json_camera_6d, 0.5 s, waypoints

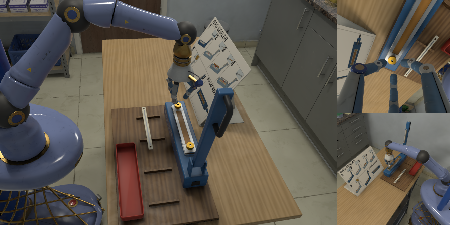R 34 -59 1049, -6 73 68, -99 6 -16, 37, tips 0 -27 147, 23 13 146, -23 13 146. Base. Camera 818, 7 -73 -68
{"arm": {"position": [0.034, -0.059, 1.049], "rotation": [0.157, 0.682, -0.714, -0.986, 0.063, -0.156], "gripper": 0.037, "thumb": [0.000, -0.027, 0.147], "index": [0.023, 0.013, 0.146], "middle": [-0.023, 0.013, 0.146]}, "base": [0.000, 0.000, 0.000]}

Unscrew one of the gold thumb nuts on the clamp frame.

{"arm": {"position": [0.037, -0.030, 1.078], "rotation": [0.193, 0.678, -0.709, -0.979, 0.085, -0.185], "gripper": 0.037, "thumb": [0.000, -0.027, 0.147], "index": [0.023, 0.013, 0.147], "middle": [-0.023, 0.013, 0.147]}, "base": [0.000, 0.000, 0.000]}
